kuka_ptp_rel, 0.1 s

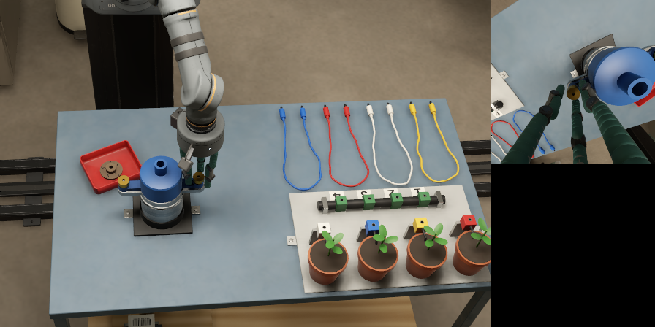R joints -11 -8 45 83 -16 61 164, 626 174 148, 1 0 -100, 33 -95 0, 35. Torso joints 823. Camera 1650 99 1634, -58 10 -81, 7 99 7

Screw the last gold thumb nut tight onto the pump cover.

PTP_REL {A1 0.22, A2 -0.30, A3 0.02, A4 -0.06, A5 -0.02, A6 0.04, A7 -1.89}
